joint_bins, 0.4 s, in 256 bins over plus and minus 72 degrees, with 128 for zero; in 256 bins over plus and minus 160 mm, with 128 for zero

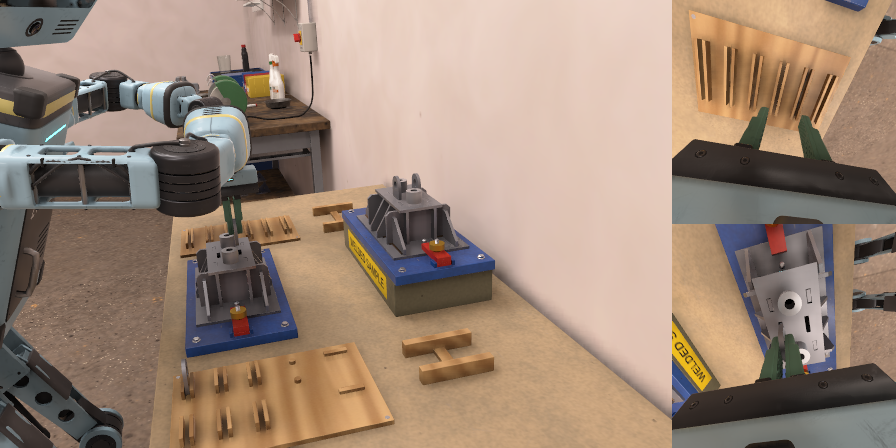R joints 105 14 -85 97 -96 95 -7, 447 -2 149, 0 -1 -100, -100 0 0, 6. L joints 126 72 -113 114 91 -79 -48, 427 382 129, -1 -1 -100, -100 -1 1, 43. Torso joints 446. Base. Camera 413 -1138 536, 20 92 -33, 97 -24 -7

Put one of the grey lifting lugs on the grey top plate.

126 128 127 127 126 126 128 1 128 128 128 128 128 128 128 100 128 128 128 128
